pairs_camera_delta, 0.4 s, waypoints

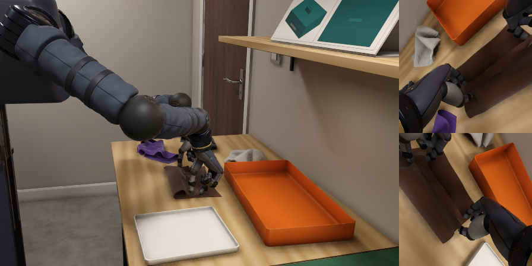R -6 170 1175, -36 93 4, 75 26 61, 12, tips 15 28 124, 15 65 125, 6 44 74, -10 40 66, -21 39 58. L -48 116 1356, -42 88 21, -90 -37 -23, 12, tips 15 -28 124, 15 -65 125, 7 -44 74, -10 -40 66, -22 -40 58. Base. Camera 520, 2 -96 -28

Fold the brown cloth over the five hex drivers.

R: position x=+1 y=-1 z=-1 grip=+1 thumb thumb_x=+0 thumb_y=-1 thumb_z=-1 index index_x=+0 index_y=+0 index_z=+0 middle middle_x=+0 middle_y=+0 middle_z=+0 ring ring_x=+0 ring_y=+0 ring_z=+0 little little_x=+0 little_y=+0 little_z=+1 | L: position x=+1 y=-2 z=+1 grip=-12 thumb thumb_x=+0 thumb_y=-9 thumb_z=-2 index index_x=+1 index_y=+7 index_z=-2 middle middle_x=+0 middle_y=+0 middle_z=-3 ring ring_x=+0 ring_y=+0 ring_z=-3 little little_x=+1 little_y=+1 little_z=-2 | base forward=+0 left=+0 turn_left=+0.0
